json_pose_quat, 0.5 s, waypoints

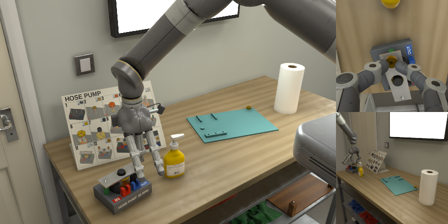R 483 452 958, 0 0 -100, -100 0 0, 10, tips 0 -18 176, 30 124 157, 0 15 178, -30 124 157. Base. Camera -307 716 1535, 80 -38 -46, -44 -90 -1
{"arm": {"position": [0.483, 0.452, 0.958], "rotation": [0.001, -0.706, 0.708, -0.001], "gripper": 0.010, "thumb": [0.000, -0.018, 0.176], "index": [0.030, 0.124, 0.157], "middle": [0.000, 0.015, 0.178], "ring": [-0.030, 0.124, 0.157]}, "base": [0.000, 0.000, 0.000]}

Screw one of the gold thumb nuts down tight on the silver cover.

{"arm": {"position": [0.483, 0.452, 0.956], "rotation": [0.001, -0.694, 0.720, -0.001], "gripper": 0.001, "thumb": [0.000, -0.013, 0.176], "middle": [0.000, 0.010, 0.178], "ring": [-0.030, 0.125, 0.157]}}
